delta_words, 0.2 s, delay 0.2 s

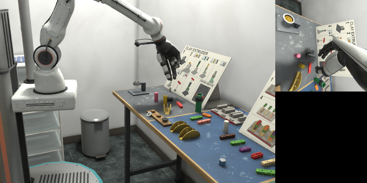R 181 401 1470, 27 89 -35, 39 23 89, 48, tips 21 32 177, 34 101 178, 9 101 178, -14 57 93, -31 55 85. Base. Camera 549, 0 32 95, 100 -1 0

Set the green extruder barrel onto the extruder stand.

R right 70 up 7 near 57 tipaway 6 cw 14 tipleft 1 close 1t500500500r500500500l500500500
